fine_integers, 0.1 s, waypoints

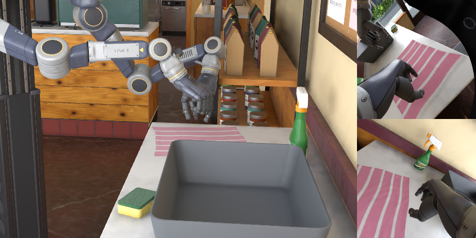R 543 302 123, -10 10 -99, 84 55 -2, 25, tips 15 19 124, 15 74 126, 6 43 74, -10 40 66, -21 39 60. L 373 463 65, -8 6 -100, -49 86 9, 25, tips 15 -19 124, 15 -74 126, 6 -44 74, -10 -40 66, -21 -39 60. Camera 1687 -746 585, -73 62 -29, 64 76 2
54318,30167,12274,-14331,-26437,-676,2474,1507,1901,12408,1489,7411,12577,623,4341,7434,-1004,4034,6637,-2141,3905,5975,37345,46302,6527,7917,-29713,-1166,2485,1514,-1914,12406,1486,-7446,12556,619,-4353,7443,-966,-4032,6621,-2127,-3929,5959

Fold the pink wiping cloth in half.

53939,30482,11274,-13681,-26616,-784,2463,1522,1895,12498,1468,7425,12576,694,4349,7405,-1017,4061,6629,-2074,3906,5922,37174,46708,6727,5524,-30121,-1205,2461,1527,-1881,12497,1562,-7409,12574,612,-4363,7495,-974,-4046,6625,-2072,-3867,5996
